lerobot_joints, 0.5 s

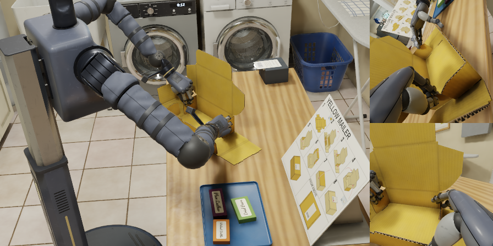R joints 36 53 -79 103 -36 -13 141, 491 -105 67, 13 71 -69, 97 5 23, 96, tips 15 -19 118, 21 103 125, 6 108 124, -14 105 121, -28 102 103. L joints 90 39 -135 97 -31 0 90, 516 124 59, 29 -4 -96, -18 98 -10, 0, tips 16 -40 125, 23 -51 126, 6 -54 125, -10 -43 56, -22 -42 51. Torso joints 756. Base. Camera -311 -1394 1084, 40 74 -55, 86 -51 -7
{"right_j1.pos": 35.9, "right_j2.pos": 53.4, "right_j3.pos": -79.2, "right_j4.pos": 102.7, "right_j5.pos": -36.4, "right_j6.pos": -12.6, "right_j7.pos": 140.7, "right_grip.pos": 100, "right_thumb_x.pos": 15.0, "right_thumb_y.pos": -19.2, "right_thumb_z.pos": 118.3, "right_index_x.pos": 20.9, "right_index_y.pos": 103.3, "right_index_z.pos": 124.9, "right_middle_x.pos": 6.4, "right_middle_y.pos": 108.0, "right_middle_z.pos": 124.4, "right_ring_x.pos": -13.8, "right_ring_y.pos": 105.5, "right_ring_z.pos": 121.0, "right_little_x.pos": -28.3, "right_little_y.pos": 102.2, "right_little_z.pos": 103.5, "left_j1.pos": 89.6, "left_j2.pos": 38.8, "left_j3.pos": -135.2, "left_j4.pos": 97.4, "left_j5.pos": -30.6, "left_j6.pos": -0.4, "left_j7.pos": 90.1, "left_grip.pos": 0, "left_thumb_x.pos": 16.0, "left_thumb_y.pos": -39.5, "left_thumb_z.pos": 124.6, "left_index_x.pos": 23.2, "left_index_y.pos": -51.3, "left_index_z.pos": 125.7, "left_middle_x.pos": 6.0, "left_middle_y.pos": -53.7, "left_middle_z.pos": 125.4, "left_ring_x.pos": -10.1, "left_ring_y.pos": -43.1, "left_ring_z.pos": 55.9, "left_little_x.pos": -21.8, "left_little_y.pos": -41.5, "left_little_z.pos": 51.0, "t1.pos": 755.6, "forward.pos": 0.0, "left.pos": 0.0, "turn_left.pos": 0.0}

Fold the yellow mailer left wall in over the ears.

{"right_j1.pos": 35.9, "right_j2.pos": 52.8, "right_j3.pos": -79.2, "right_j4.pos": 101.6, "right_j5.pos": -36.1, "right_j6.pos": -11.9, "right_j7.pos": 140.8, "right_grip.pos": 100, "right_thumb_x.pos": 14.9, "right_thumb_y.pos": -12.8, "right_thumb_z.pos": 121.6, "right_index_x.pos": 20.9, "right_index_y.pos": 99.2, "right_index_z.pos": 126.3, "right_middle_x.pos": 4.1, "right_middle_y.pos": 101.3, "right_middle_z.pos": 125.6, "right_ring_x.pos": -12.7, "right_ring_y.pos": 97.2, "right_ring_z.pos": 121.2, "right_little_x.pos": -27.3, "right_little_y.pos": 97.8, "right_little_z.pos": 105.8, "left_j1.pos": 89.6, "left_j2.pos": 38.8, "left_j3.pos": -135.1, "left_j4.pos": 97.3, "left_j5.pos": -30.5, "left_j6.pos": -0.1, "left_j7.pos": 90.2, "left_grip.pos": 4, "left_thumb_x.pos": 15.9, "left_thumb_y.pos": -36.3, "left_thumb_z.pos": 124.9, "left_index_x.pos": 23.7, "left_index_y.pos": -56.2, "left_index_z.pos": 126.7, "left_middle_x.pos": 6.2, "left_middle_y.pos": -56.9, "left_middle_z.pos": 125.6, "left_ring_x.pos": -10.2, "left_ring_y.pos": -43.4, "left_ring_z.pos": 55.6, "left_little_x.pos": -21.1, "left_little_y.pos": -40.7, "left_little_z.pos": 51.8, "t1.pos": 755.5, "forward.pos": -0.1, "left.pos": 0.0, "turn_left.pos": 0.0}
